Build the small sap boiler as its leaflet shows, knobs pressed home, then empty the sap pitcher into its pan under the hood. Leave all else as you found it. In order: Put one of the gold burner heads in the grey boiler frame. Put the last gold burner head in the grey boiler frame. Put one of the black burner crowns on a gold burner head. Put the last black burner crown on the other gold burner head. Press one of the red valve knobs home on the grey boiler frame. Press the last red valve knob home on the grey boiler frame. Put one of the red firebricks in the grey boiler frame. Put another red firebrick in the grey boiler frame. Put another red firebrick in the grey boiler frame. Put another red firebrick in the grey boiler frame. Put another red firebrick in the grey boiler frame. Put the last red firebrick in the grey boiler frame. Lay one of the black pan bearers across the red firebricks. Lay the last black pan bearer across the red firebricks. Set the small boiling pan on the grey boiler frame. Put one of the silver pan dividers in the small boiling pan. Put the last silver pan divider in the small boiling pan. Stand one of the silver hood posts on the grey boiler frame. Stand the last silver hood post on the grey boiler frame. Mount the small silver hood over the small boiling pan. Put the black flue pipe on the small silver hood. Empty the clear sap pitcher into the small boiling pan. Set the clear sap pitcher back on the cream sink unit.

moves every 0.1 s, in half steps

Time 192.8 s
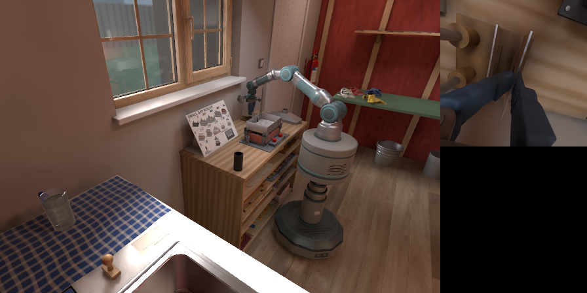C528 R569689745500600500441500419002e626584679

R531424478
R552420463
R572420447
R582426434
R580434420
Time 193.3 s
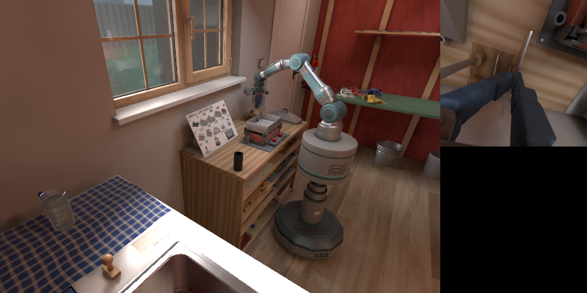C528 R583669734499600501441500419002e638561668

R569440406
R549450392
R528460383
R511470374
R501476373
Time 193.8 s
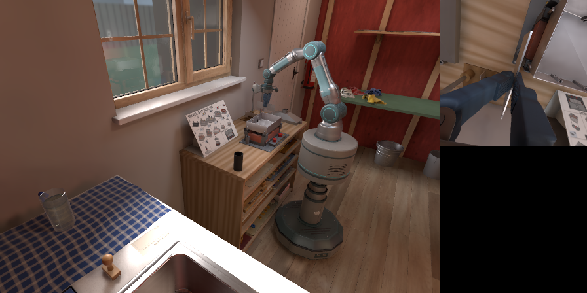C528 R594657705500600501441501419002e651542646

R497478370
R495480372
R496482380
R498490397
R499510433
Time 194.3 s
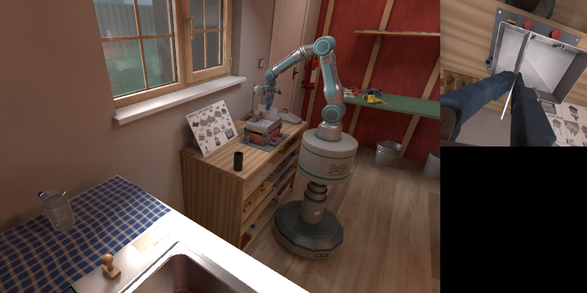C528 R592653674500600501441501419002e658535629

R498530469
R499530490
R501518496
hold
hold
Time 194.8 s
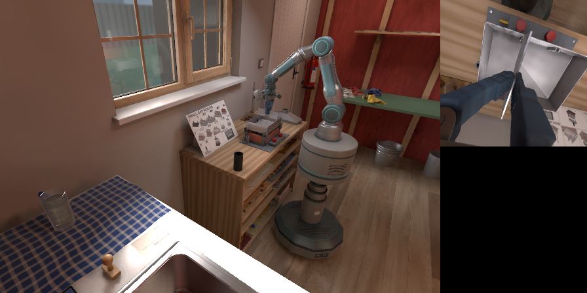C528 R592659670501600500441500419002e655536630

R502496498
hold
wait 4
R502494498495500493500
R500494500489500488500
R498502502491502491500
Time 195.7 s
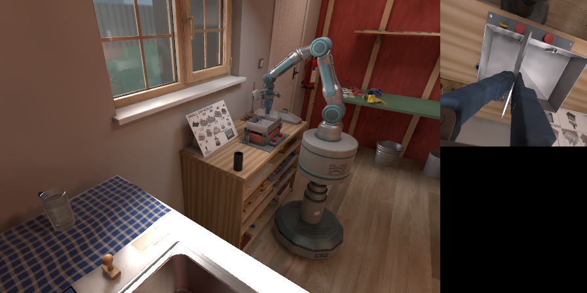C528 R592659670506600496441500419002e653537631

R500510500
R500510500500500500500
R498508502
R498512502
R500516500502500502500
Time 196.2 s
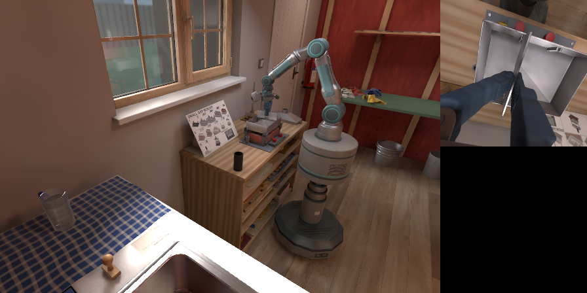C528 R591663671507600495441500420002e649539634

R502522498503500505500
R502524498507500507500
R502530498505500507500
R502532498503500506500
R504534499503500505500
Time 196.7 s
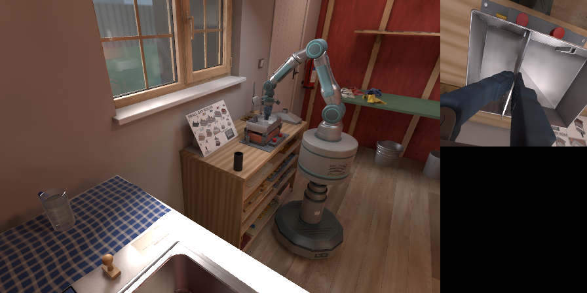C528 R591672670501600499441499419002e648540635

R505530497
R503516496
hold
hold
R502506498500500500514
R502506498500500500510
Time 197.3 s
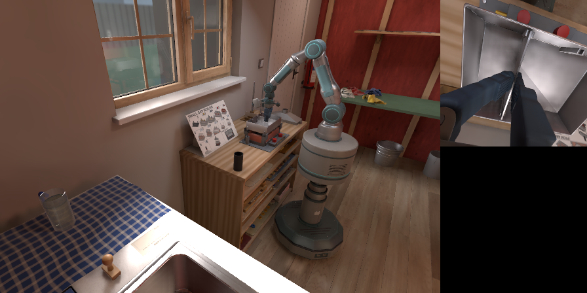C528 R592674670501600500441500419002e646540636

hold
hold
hold
hold
R503494496
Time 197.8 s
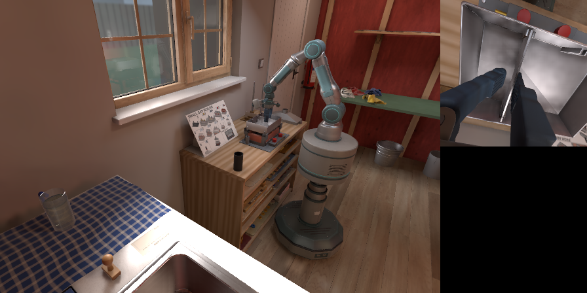C528 R592675670501600500441500419016e646541636

R501492494
R499480494
R501462496
R501440508
R500420526
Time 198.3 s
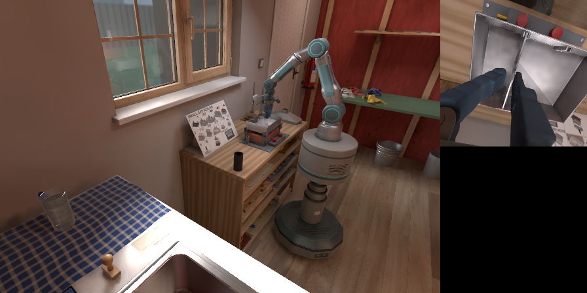C528 R591666671500600500441500419016e650538633

R494428560500502500505
R489460597
R485490623500500500504
R484500629
R487498627
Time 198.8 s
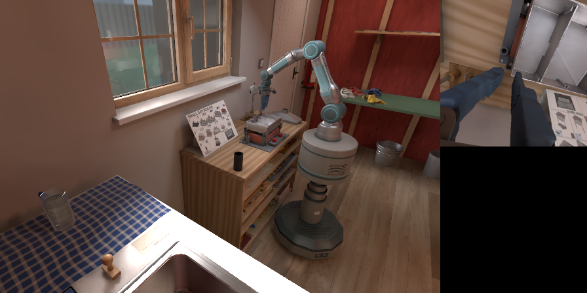C528 R587658700500600499441499420020e648542644

R487498627
R486498629502500500504
R484498629
R485500627502500500504
R485502623
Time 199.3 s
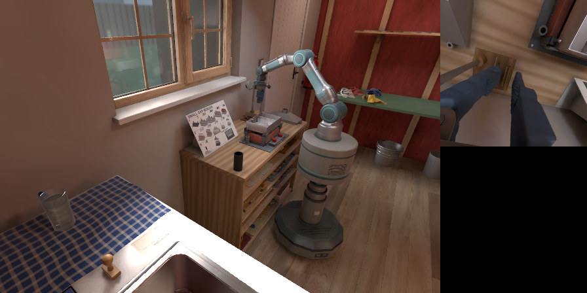C528 R583658735500600498441499420025e640558665

R490514606
R492534576
R496554544
R499564520504500501504
R501564506
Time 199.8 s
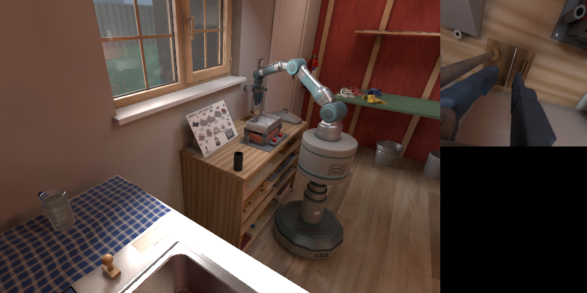C528 R581671750500600499441500419029e635573678

R502558498502500502497
R500542498
R502526498
R502512498
hold
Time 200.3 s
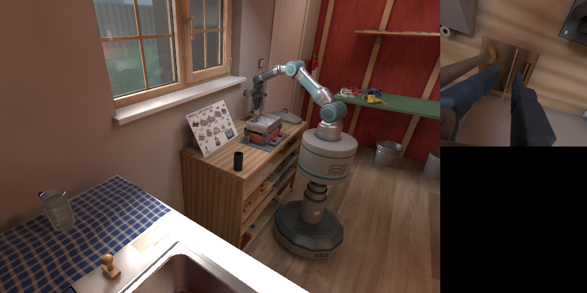C528 R581680750499600500441499420026e634577680

hold
hold
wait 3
R493512505
R484528514500500498500
R477540517
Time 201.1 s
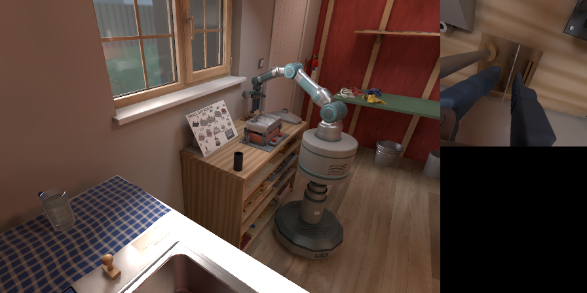C528 R578684752500600500441500419026e632581681

R477540517
R486544510
R495546505
R502540502
R504530503
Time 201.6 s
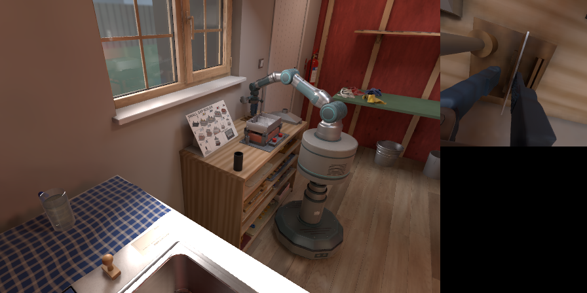C528 R576696755501600500441500419026e629592685

R504514501
hold
R502496498
hold
R502498498500500500474
hold
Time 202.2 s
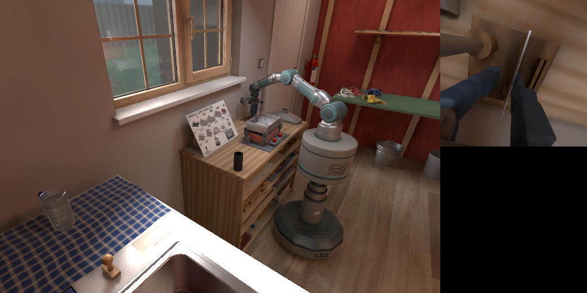C528 R576698755500600500441500419024e628593686

hold
hold
R502492498
R502478498
R502464498
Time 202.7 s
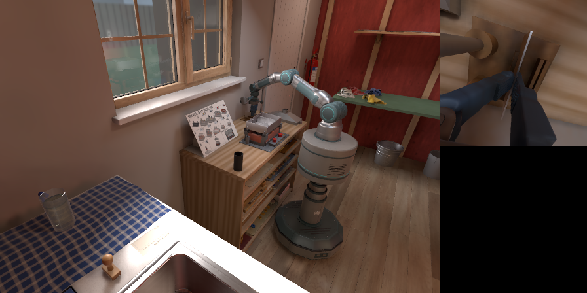C528 R576697755501600500441500419002e629593686

R502458498
R504462499
R502476498
hold
hold
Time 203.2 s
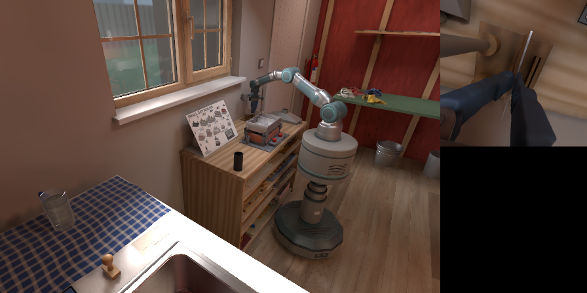C528 R576690755500600500441500419002e629589685

hold
R497478479
R491460460
R494436441
R503422432
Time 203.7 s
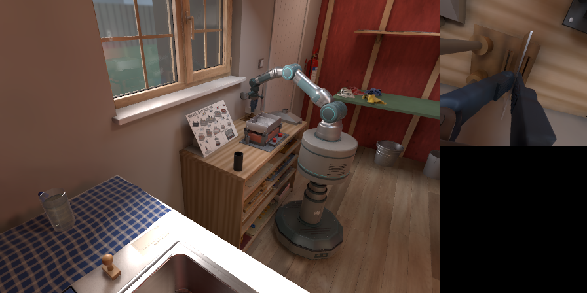C528 R574683748500600500441500419002e630581679

R510406425
R515400417
R518400410
R517408401
R515426389
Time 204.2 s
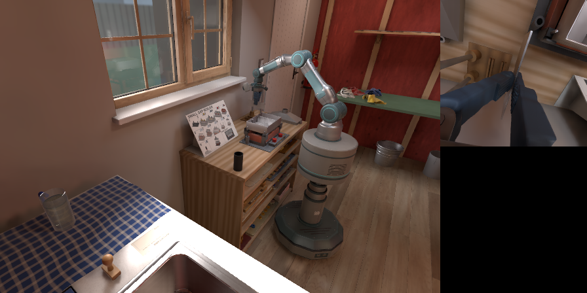C528 R577659725500600501441501420002e638556661

R513448379
R509470372
R506486368
R506496366
R506498366
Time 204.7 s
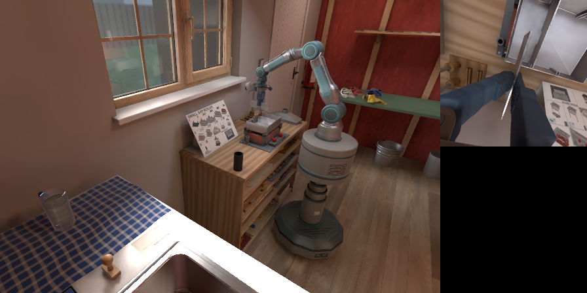C528 R579652691501600501441501420002e646542640

R506498366
R506498368
R505498376
R503502389
R504518428
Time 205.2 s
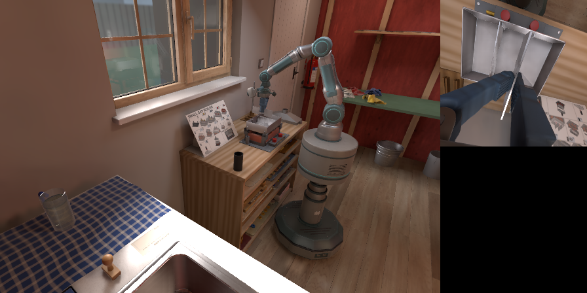C528 R580652658501600501441501419002e653536625

R503534466
R501532490
R501518496
R503504496
hold
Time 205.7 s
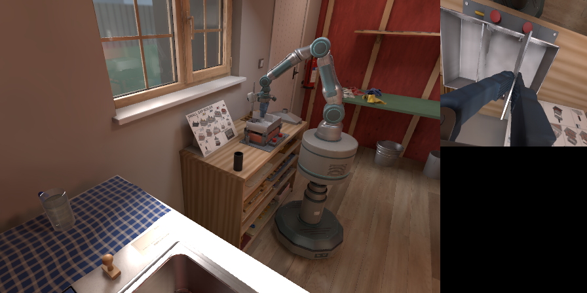C528 R580659654501600500441500420002e650537625

hold
hold
hold
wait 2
R502496500497498494500
R502498500493498489500
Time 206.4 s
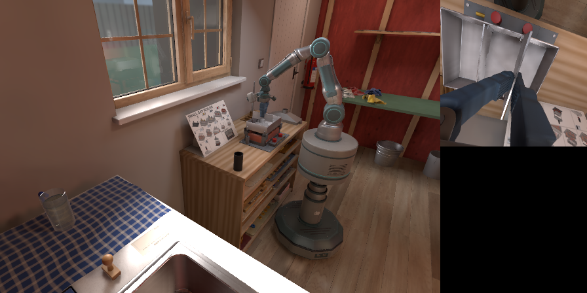C528 R580659654504600498441501419002e649537625

R500504500493498491500
R500510500
R500510502
R500510502
R500510500
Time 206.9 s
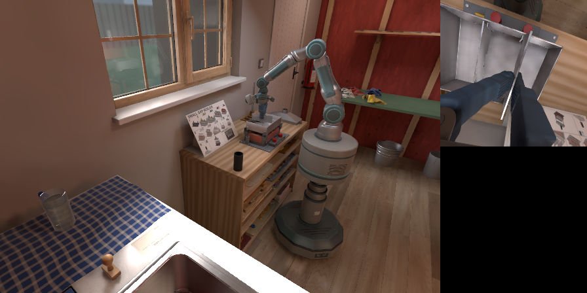C528 R579662654507600496442501419002e645539628

R500514500502500502500
R502520498503500505500
R502526498505500507500
R504532499507500507500
R504532499505500507500
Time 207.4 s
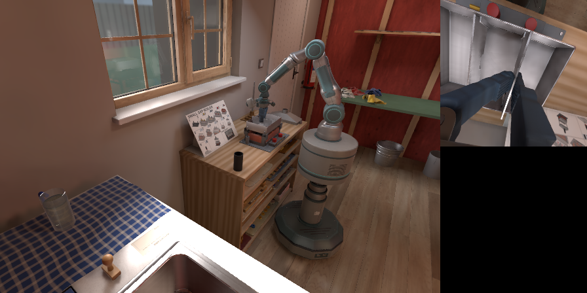C528 R580670654502600500441501419002e643540628

R504534499
R504530499502500502500
R502516498
hold
hold
R504506499500498500514
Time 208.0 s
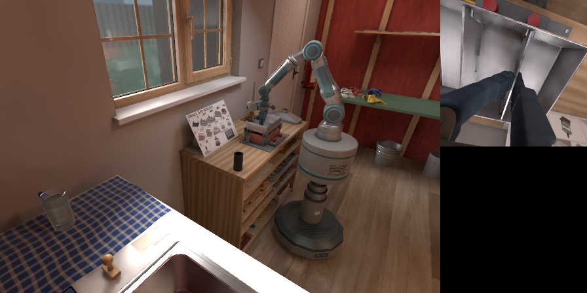C528 R580674654500600500441501419002e641541629

R504506499500498500510
hold
R502500498
R503496496
R501492494
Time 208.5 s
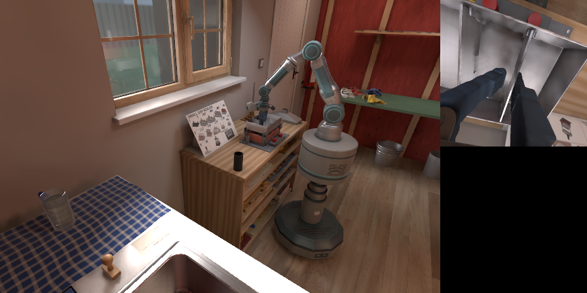C528 R580676654501600500442501419016e640542629

R499482494
R501468496
R503458496
R502456498
R500466498
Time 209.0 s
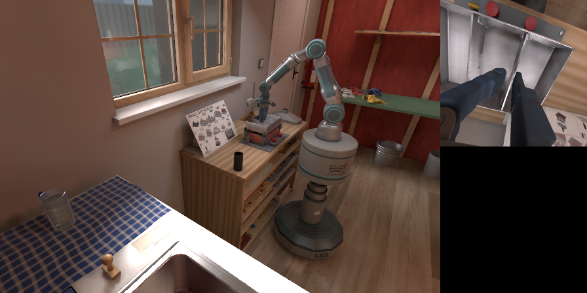C528 R580668654500600501442501419016e645539627

R500482498
R502494498
hold
hold
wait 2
R502492498e496492499
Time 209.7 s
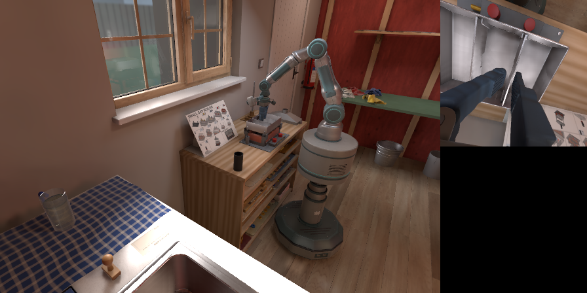C528 R580666654501600500442501419016e646539626

R502480498e496482499
R502468498e498470500
R502458498e500462500
R502448498e502458498
R502446498e504458499
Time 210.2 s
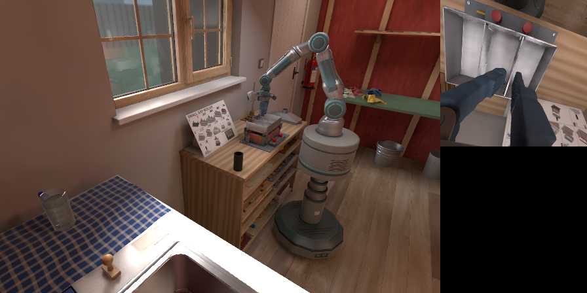C528 R580655654500600500442501419016e647530626

R502454498e500460500
R502460498e496462501
R502460498e496460501
R502456498e498460500
R502454498e498460500
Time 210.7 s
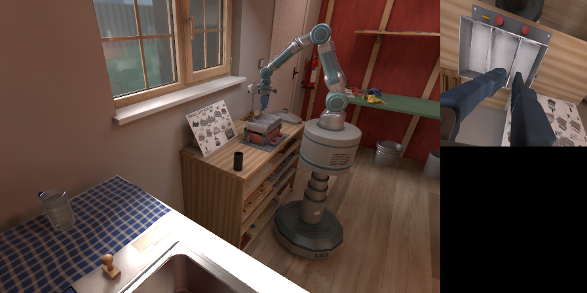C528 R580644654501600500442501419016e647519626

R502456498e498460500
R502458498e496460501
R502458498e496460499
R502458498e498460500
R502456498e498460500
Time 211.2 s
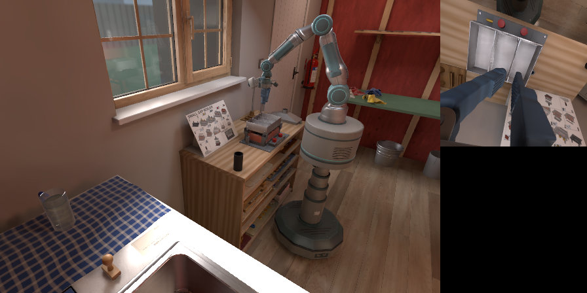C528 R580633654501600500442501419016e647508626

R502456498e498460500
R502458498e496460499
R503462496e494460501
R503468496e490462503
R502478498e492474503
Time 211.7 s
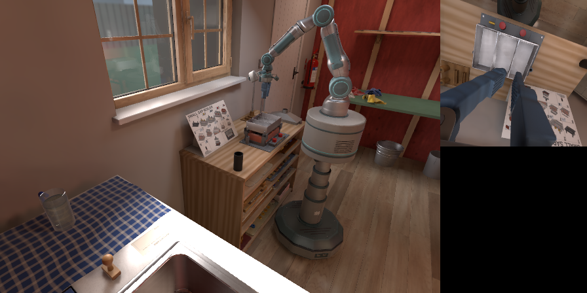C528 R579623654500600500442501419016e646497626

hold
hold
hold
hold
hold
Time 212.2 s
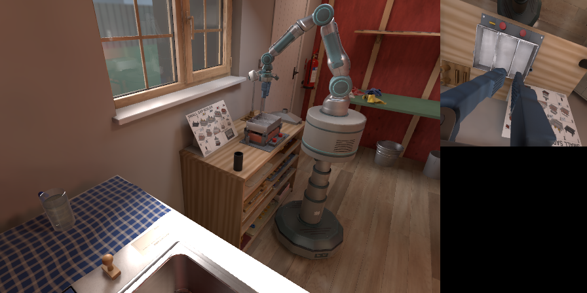C528 R580623654501600500442501419016e646496627

B501499500
B506495500
B515487500
B525478500
B534470501
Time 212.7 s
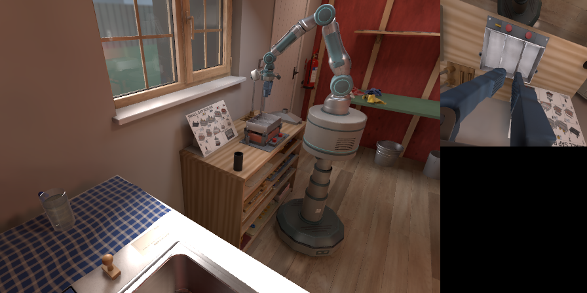C528 R586623662501600501442501419016e651495633

B540465501
B545461500
B547459500
B547459501
B544462501
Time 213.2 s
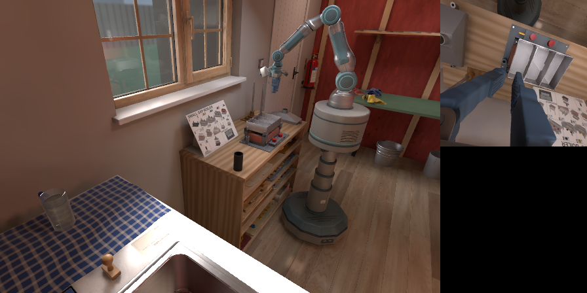C528 R604623688500600500442501418016e669496659

B538467500
B531473500
B522481500
B512490500
hold
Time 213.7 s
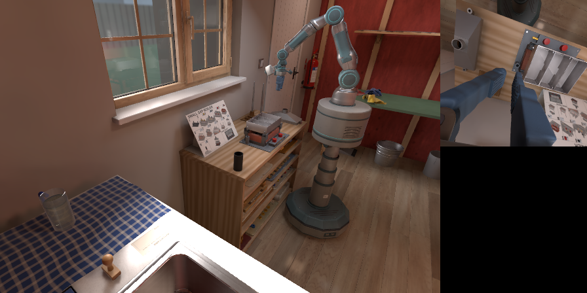C528 R614623702500600500442500418016e680496674

hold
hold
hold
hold
hold
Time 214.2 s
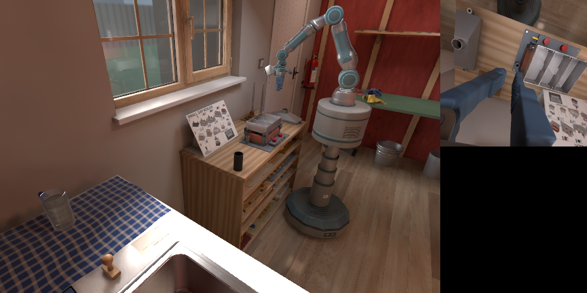C528 R614623701500600500442501418016e680496674

hold
R499476506
R497456520500500500506
R486460557
R475476595500500500511
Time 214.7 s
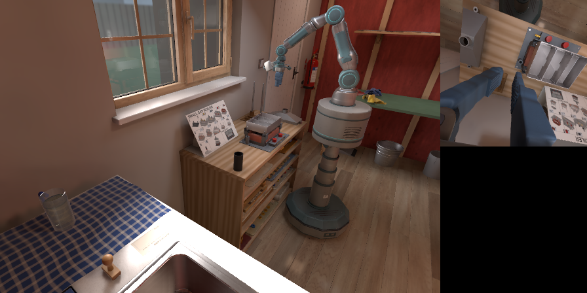C528 R611616710500600500442500418027e681495676

R466490618500502500500
R465492624500502500505
R467490625
R467490623502500502505
R468492619
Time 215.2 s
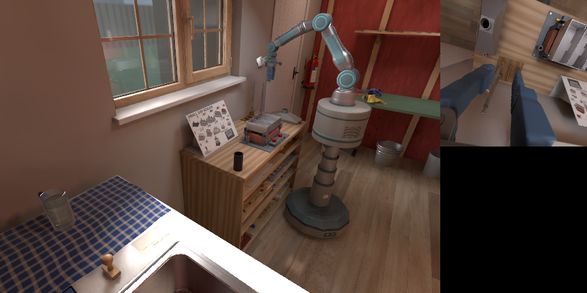C528 R601615744500600499442499419037e671505693

R471496607
R482512572504502501500
R491526535
R497524508
R500516498502500500504
